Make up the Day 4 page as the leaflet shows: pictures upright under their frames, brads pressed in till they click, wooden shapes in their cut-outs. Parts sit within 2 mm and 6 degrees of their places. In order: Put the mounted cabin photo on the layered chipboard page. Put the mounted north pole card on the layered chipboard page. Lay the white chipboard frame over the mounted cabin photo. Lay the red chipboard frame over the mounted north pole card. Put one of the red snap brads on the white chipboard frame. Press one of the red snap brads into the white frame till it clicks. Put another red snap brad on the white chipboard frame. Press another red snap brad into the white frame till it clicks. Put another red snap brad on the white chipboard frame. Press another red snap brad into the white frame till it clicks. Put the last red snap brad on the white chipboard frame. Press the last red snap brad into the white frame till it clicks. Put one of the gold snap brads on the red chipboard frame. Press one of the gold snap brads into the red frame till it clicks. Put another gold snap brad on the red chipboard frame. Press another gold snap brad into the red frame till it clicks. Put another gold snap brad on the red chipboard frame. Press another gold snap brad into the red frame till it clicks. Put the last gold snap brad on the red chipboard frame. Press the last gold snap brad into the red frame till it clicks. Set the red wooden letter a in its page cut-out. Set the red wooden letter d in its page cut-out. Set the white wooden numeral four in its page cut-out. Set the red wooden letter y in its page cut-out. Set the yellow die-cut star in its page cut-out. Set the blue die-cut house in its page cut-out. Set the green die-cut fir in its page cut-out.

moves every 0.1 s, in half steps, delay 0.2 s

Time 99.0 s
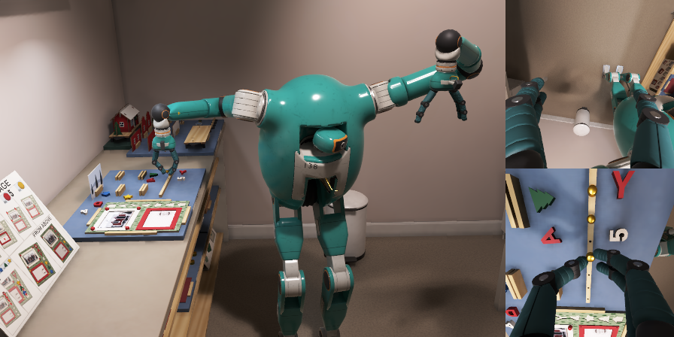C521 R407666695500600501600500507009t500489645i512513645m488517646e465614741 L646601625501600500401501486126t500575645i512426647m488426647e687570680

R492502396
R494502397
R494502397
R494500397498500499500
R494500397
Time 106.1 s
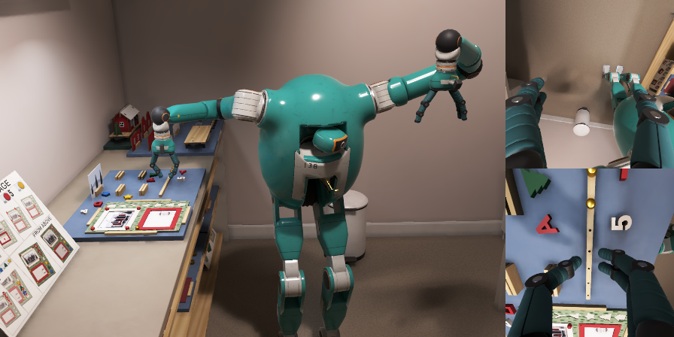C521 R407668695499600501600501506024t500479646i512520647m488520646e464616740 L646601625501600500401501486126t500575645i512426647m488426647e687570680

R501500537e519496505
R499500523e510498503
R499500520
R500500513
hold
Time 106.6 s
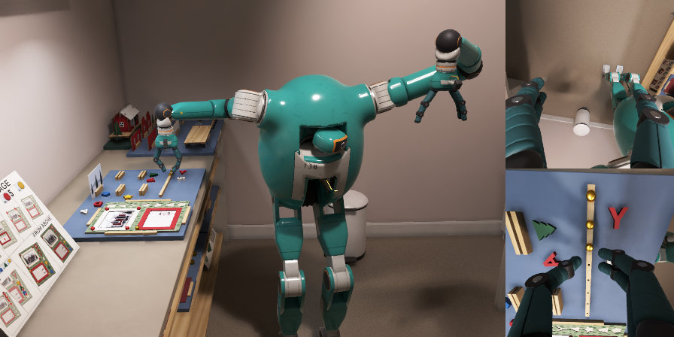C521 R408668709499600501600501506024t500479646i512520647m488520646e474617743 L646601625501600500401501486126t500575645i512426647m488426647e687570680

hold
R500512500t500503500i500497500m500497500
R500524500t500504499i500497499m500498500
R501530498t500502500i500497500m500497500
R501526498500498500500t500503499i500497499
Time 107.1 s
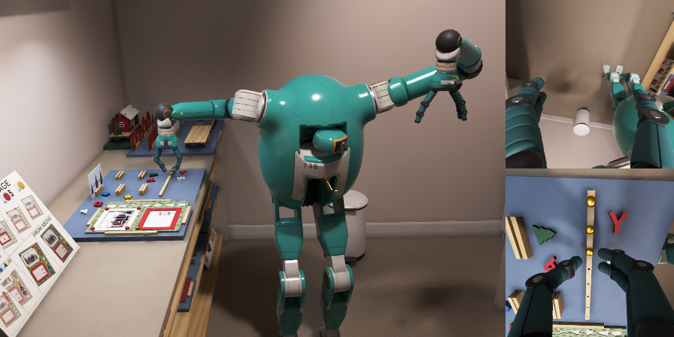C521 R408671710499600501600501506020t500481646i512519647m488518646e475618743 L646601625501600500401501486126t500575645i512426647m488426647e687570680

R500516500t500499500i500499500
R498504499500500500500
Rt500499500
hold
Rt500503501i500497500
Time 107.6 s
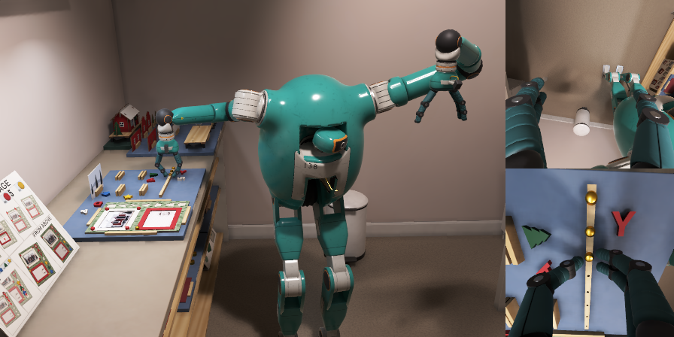C521 R408674710499600501600501507018t500482645i512517646m488517646e475619742 L646601625501600500401501486126t500575645i512426647m488426647e687570680

Rt500507499i500493498
hold
Rt500508497i500493497
Rt500508497i500494497
hold
Ri500494498
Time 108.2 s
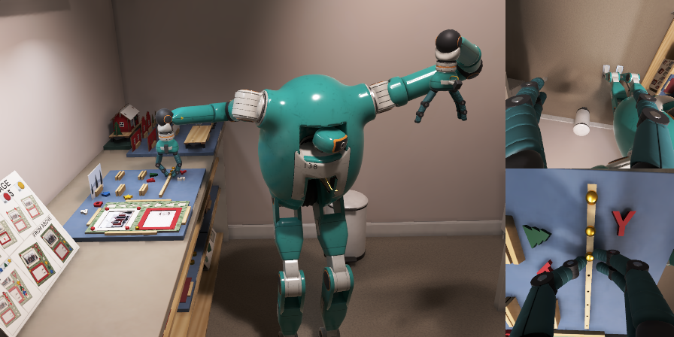C521 R408674710499600501600501506010t500488645i512512645m488517646e475619742 L646601625501600500401501486126t500575645i512426647m488426647e687570680

hold
Ri500493497
hold
hold
R500490500
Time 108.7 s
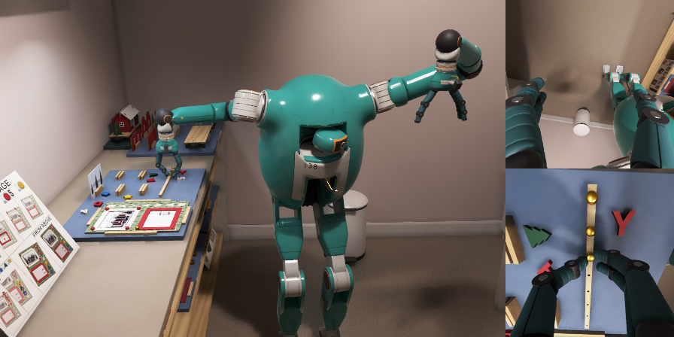C521 R408674710499600501600501506008t500489644i512513645m488517646e475619742 L646601625501600500401501486126t500575645i512426647m488426647e687570680

R501478498
R502464491
R504458480
R509470448
R512490435e472508490
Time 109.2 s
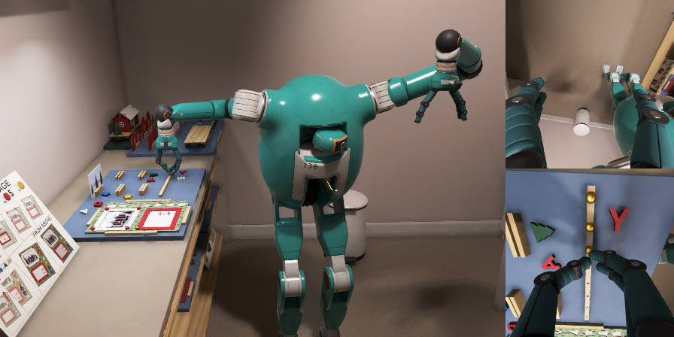C521 R408668708499600501600501506001t500494642i512506642m488517646e474617743 L646601625501600500401501486126t500575645i512426647m488426647e687570680

R507500459
hold
hold
R497506523t500493502i500509504m500499500
R492510545t500485503i500514504m500503500
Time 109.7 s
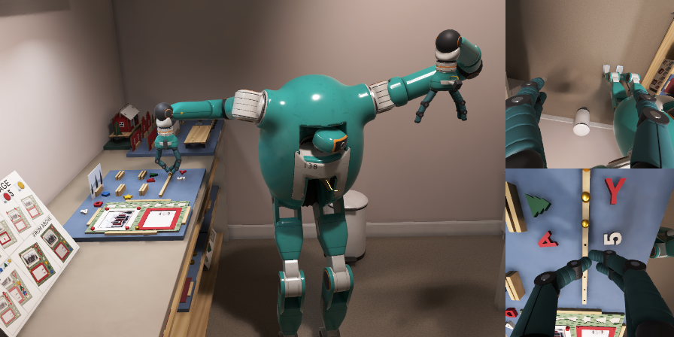C521 R409666699499600501600501506000t500494642i512506642m488517646e470617742 L646601625501600500401501486126t500575645i512426647m488426647e687570680

R490512554
R492510548
R496506527i500503501
R498502509
hold
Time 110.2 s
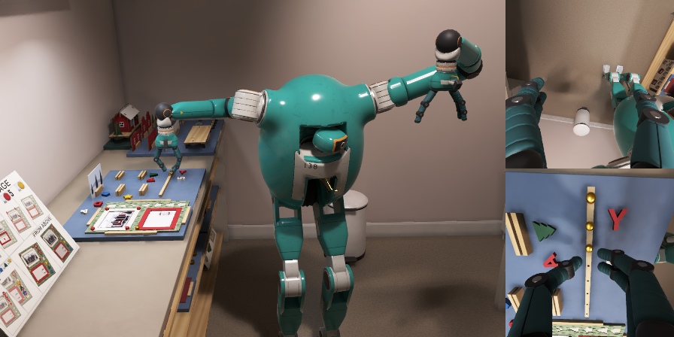C521 R408668710500600501600500506023t500480645i512520646m488520646e474616743 L646601625501600500401501486126t500575645i512426647m488426647e687570680

hold
R500512500t500501500i500499500m500499500
R500526500t500504499i500496499m500497499
R500530500t500501500i500499500m500499500
R500526500t500504499i500497499m500497499
R500516500t500500501i500499500m500500501
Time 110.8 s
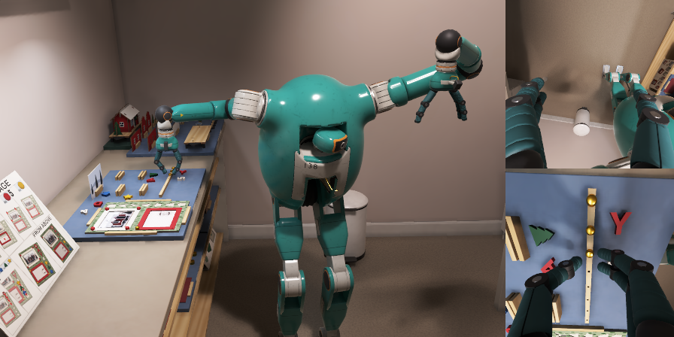C521 R408672710500600501600500507020t500481645i512518646m488518646e475617743 L646601625501600500401501486126t500575645i512426647m488426647e687570680

Rt500503499i500497499m500498499
Rt500499501i500500501m500500501
Rt500502500i500499500m500498500
Rt500503501i500497500m500498499
Rt500507499i500493498
Rt500507498m500498499
Rt500508497i500493497
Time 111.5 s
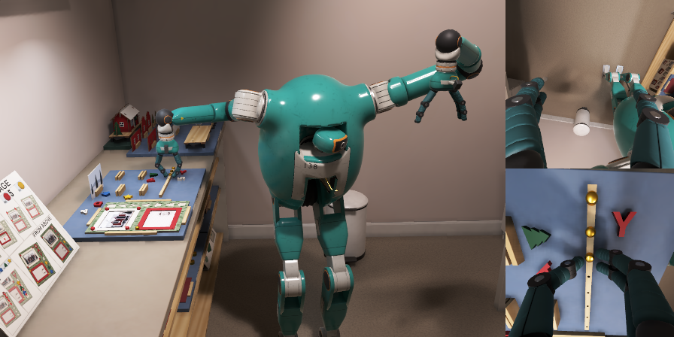C521 R408674710499600501600501506015t500484645i512516646m488516646e475619742 L646601625501600500401501486126t500575645i512426647m488426647e687570680

Rt500508497
Rt500507498
Ri500494498
hold
hold
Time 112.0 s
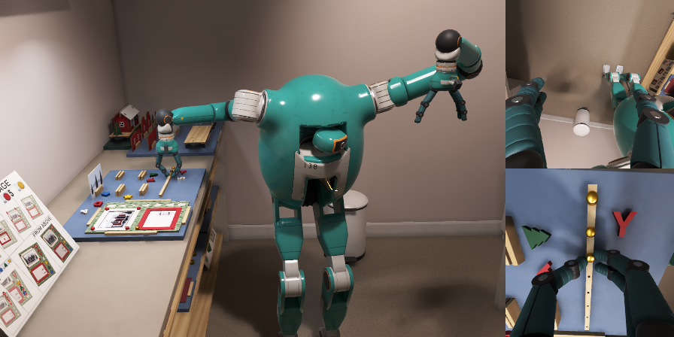C521 R407674710499600501600501506008t500489644i512513645m488514645e475619742 L646601625501600500401501486126t500575645i512426647m488426647e687570680

hold
R500488500
R501476498
R502464491e497490503
R504458480
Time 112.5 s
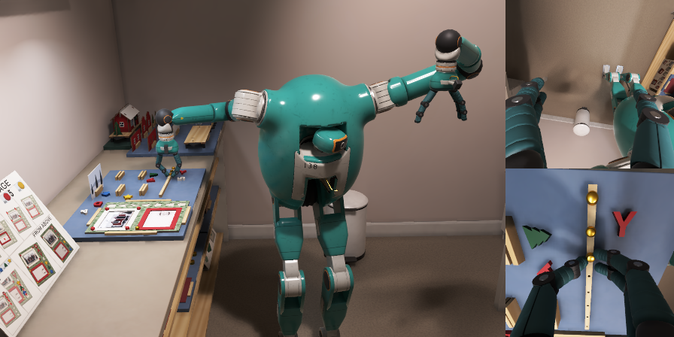C521 R407674710499600501600500506007t500489645i512513646m488514645e475619742 L646601625501600500401501486126t500575645i512426647m488426647e687570680

R510470446
R514490416
R517500400
R518502396
R520502397e440524469
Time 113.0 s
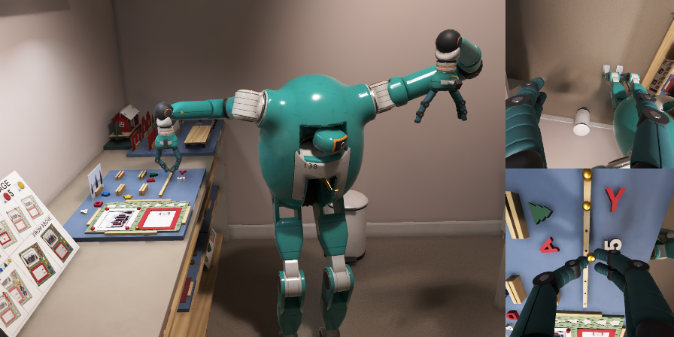C521 R410666697499600501600501506007t500490645i512514646m488514645e467617741 L646601625501600500401501486126t500575645i512426647m488426647e687570680

R518500399
R520500397
R520500397
R518500399e422502447
R518500399e419488441
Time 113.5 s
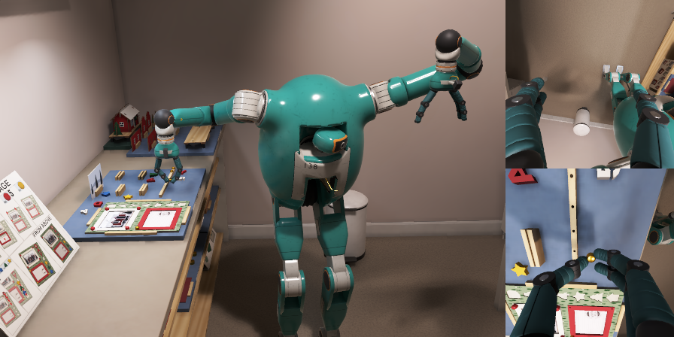C521 R414666672499600502600501506007t500490645i512514646m488514645e453622733 L646601625501600500401501486126t500575645i512426647m488426647e687570680

R518500399498500499500e421488433
R518500399e422476428
R518500399e427478422
R520500400
R520500397e440484407
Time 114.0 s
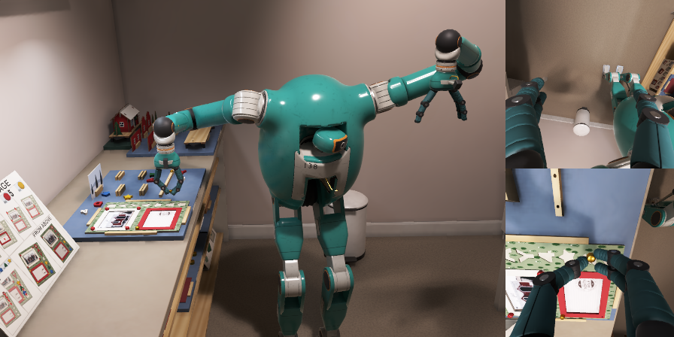C521 R419666644499600502600501506007t500490645i512514646m488514645e431619716 L646601625501600500401501486126t500575645i512426647m488426647e687570680

R518500399e445468403
R520500400e455474401
R521500398e464486396
R518500399e471484396
R517500403
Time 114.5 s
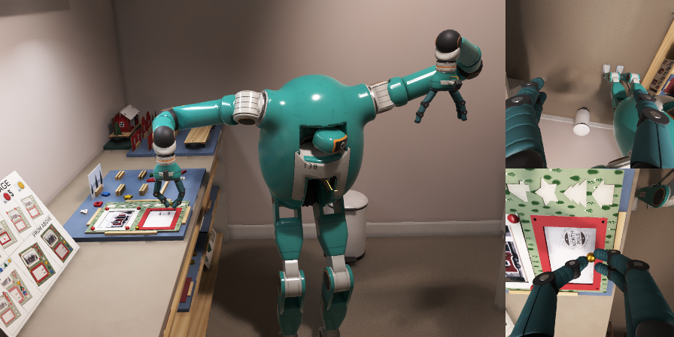C521 R424667617499600502600501506007t500490645i512514646m488514645e415613690 L646601625501600501401501486126t500575645i512426647m488426647e687570680

R514512429
R508520455
R504518480
hold
hold
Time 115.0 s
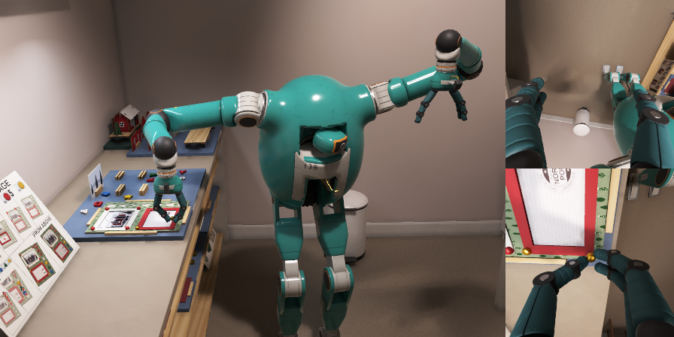C521 R428669596499600502600501506007t500490645i512514646m488514645e411609667 L646601625501600500401501486126t500575645i512426647m488426647e687571680

hold
hold
R497510500498500499500
R496518502
R497520500
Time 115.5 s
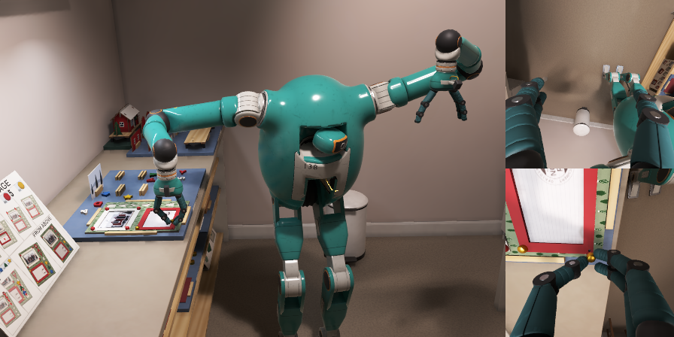C521 R428670595499600501600501506007t500490645i512514646m488514645e411609666 L646601625501600500401501486126t500575645i512426647m488426647e687571680

R500518500
R500510500
hold
hold
hold
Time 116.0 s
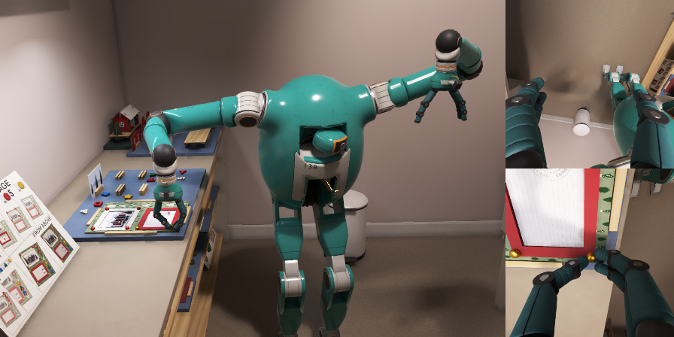C521 R427674595500600501600500506007t500490644i512514646m488514645e411611667 L646601625501600500401501486126t500575645i512426647m488426647e687571680

hold
R499502502
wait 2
Rt500504499i500495498
Rt500501499i500498499
Rt500499500i500501500m500501500
Rt500497500i500502500m500502500
Rt500496500i500503500m500504500
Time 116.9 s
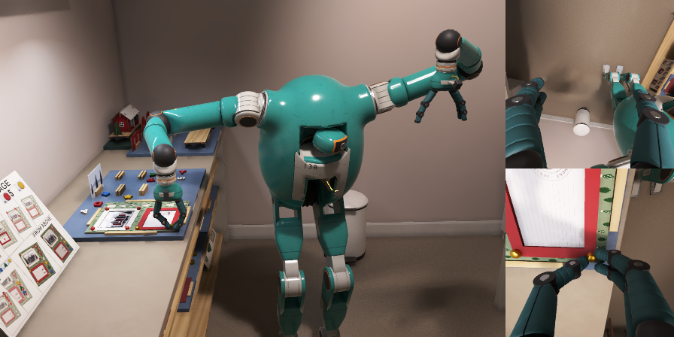C521 R427674595500600501600500506007t500490644i512515646m488514645e411611667 L646601625501600500401501486126t500575645i512426647m488426647e687571680

Rt500495500i500503499m500505500
Rt500495501i500503500m500502500
Rt500495501i500501500m500499500
hold
R498494499t500496501i500499500
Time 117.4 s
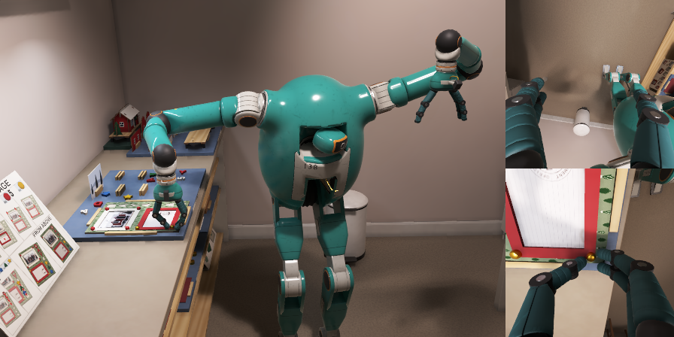C521 R427674595500600501600500506015t500486644i512519646m488519645e411611667 L646601625501600500401501486126t500575645i512426647m488426647e687571680

R503486500
R513484503t500496501m500501501
R525484507i500501500m500502501
R529490508i500501501m500502501
R526500509m500502501
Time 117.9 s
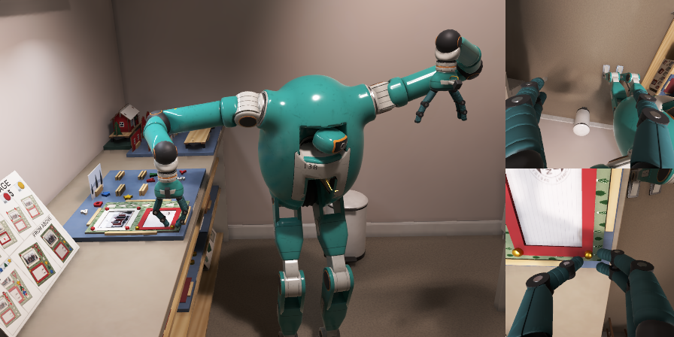C521 R429672595500600501600500506020t500481645i512518646m488517646e411610667 L646601625501600500401501486126t500575645i512426647m488426647e687571680

R515510504t500499500
R506516502
R500516500
R500518500
Rt500499501
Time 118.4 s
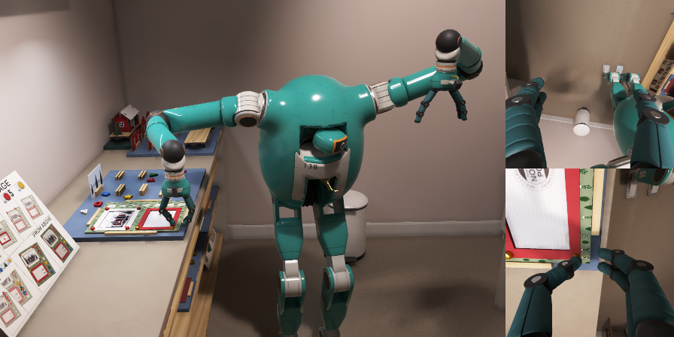C521 R433672597499600500600501506023t500480645i512520647m488519647e411610667 L646601625500600500401501486126t500575645i512426647m488426647e687571680

hold
hold
R500494510t500498502
R495474525
R485474563
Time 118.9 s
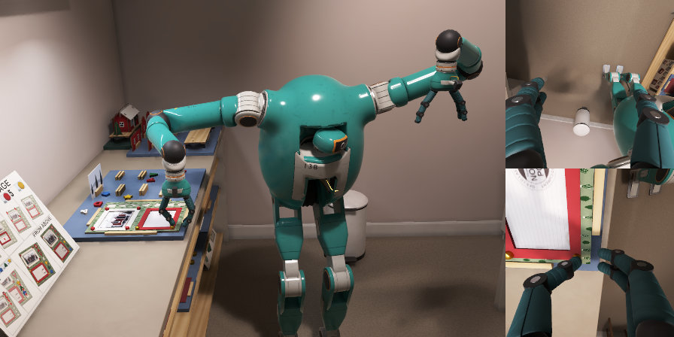C521 R433672598498600501600501506023t500479645i512520647m488519647e411610668 L646601625500600501401501486126t500575645i512426647m488426647e687571680

R476488605t500501500
R473500625
R471502626
R471502624
R472500622e568486628
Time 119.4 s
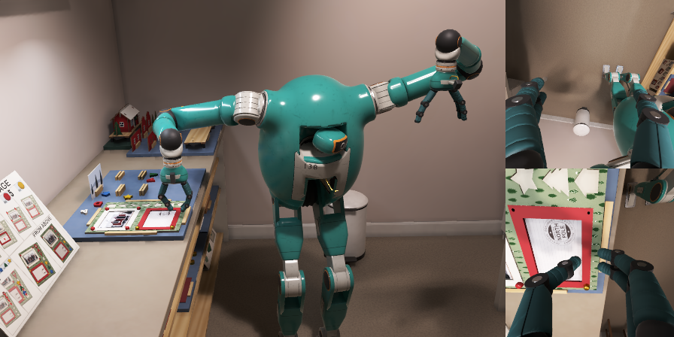C521 R428669620500600500600500506024t500478646i512520647m488519647e415614690 L646601625500600500401501486126t500575645i512426647m488426647e687571680

R472500622e577476620
R471500624502500501500e592496609
R471502626e605512596
R473502625e609520582
R474502623e605518565
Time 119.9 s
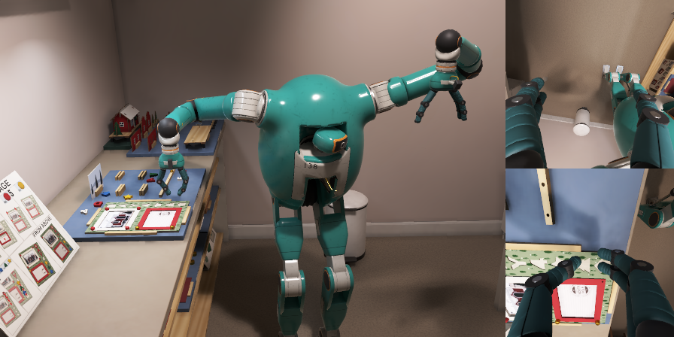C521 R421668653500600500600500506024t500479646i512520647m488519647e436612723 L646601625501600501401501486126t500575645i512426647m488426647e687570680

R472502622e597518549
R473502625e590518535
R473502625e580502529
R474500623e567508519
R474500621e554514510
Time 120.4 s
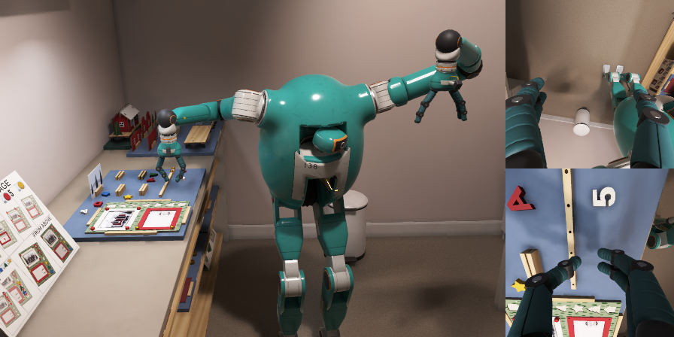C521 R414669687500600500600500506024t500479646i512520647m488519647e464617740 L646601625501600500401501486126t500575645i512426647m488426647e687570680

R478502603502498501500
R481502583
R487500557
R493500533
R495500522
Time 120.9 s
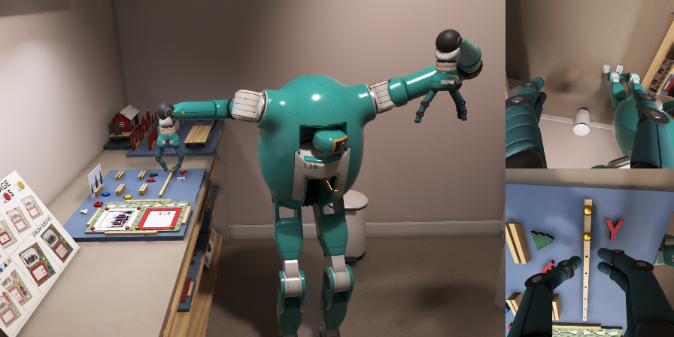C521 R409669714500600500600500507024t500479646i512520647m488519647e477617743 L646601625500600500401501486126t500575645i512426647m488426647e687570680

R496500517
R497500510
hold
hold
R500500500
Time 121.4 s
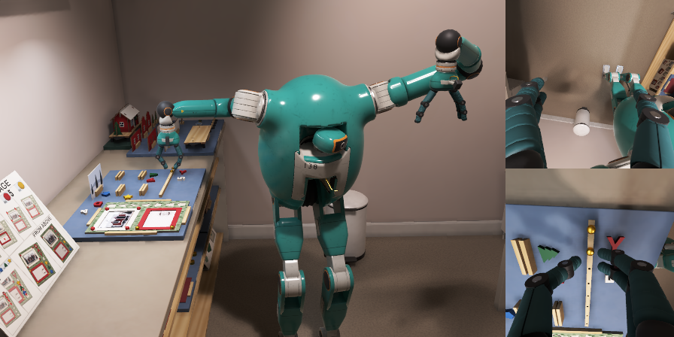C521 R407669719500600500600500507024t500479646i512520647m488519647e478616744 L646601625501600500401501486126t500575645i512426647m488426647e687570680

R500502500t500502500m500499500
R500512500t500505498i500497499m500497499
R501524498t500503500i500497500m500498500
R501528498t500504499i500497499m500498499
R501524498t500499500i500501500m500501500
R500514500t500499500i500500501m500499500
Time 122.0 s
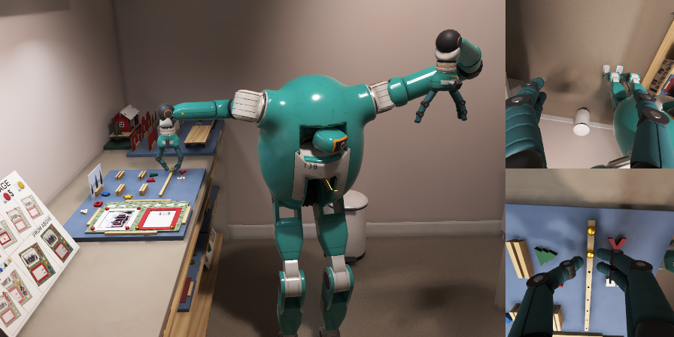C521 R408672719500600500600500507018t500482645i512517646m488517646e478617743 L646601625501600500401501486126t500575645i512426647m488426647e687570680

R500504500503500500500i500500501m500500501
hold
R500500500
Rt500503501i500497501
Rt500507499i500493498
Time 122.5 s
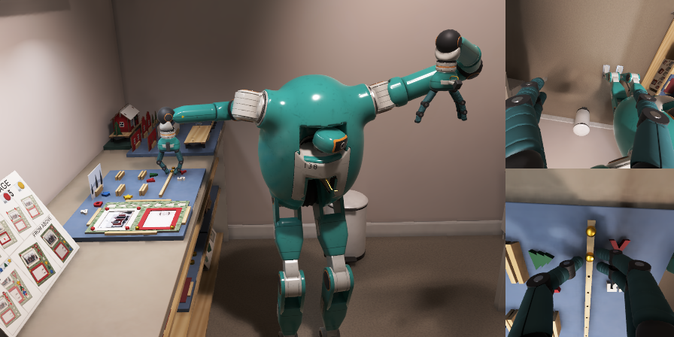C521 R408675719500600501600500507018t500482645i512517647m488517647e478619743 L646601625501600500401501486126t500575645i512426647m488426647e687570680

hold
Rt500508498i500493498
Rt500508498i500493498
hold
Ri500493497
hold
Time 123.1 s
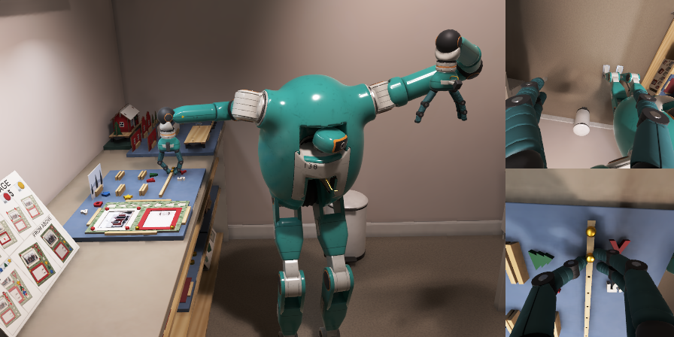C521 R408675719500600501600500507009t500488645i512513647m488517647e478619743 L646601625501600500401501486126t500575645i512426647m488426647e687570680

hold
hold
R500490500
R500476497499502502500
R500462490e496490502
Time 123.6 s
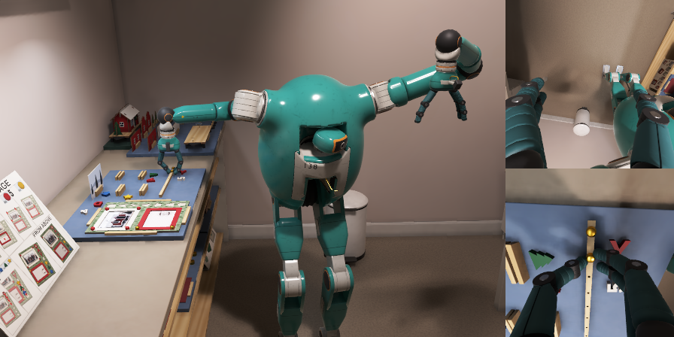C521 R408675719500600501600500507009t500489645i512513646m488517647e478619743 L646601625501600500401501486126t500575645i512426647m488426647e687570680

R499458476500500500500
R494472441
R491490410
R491500394
R492502393e435522472
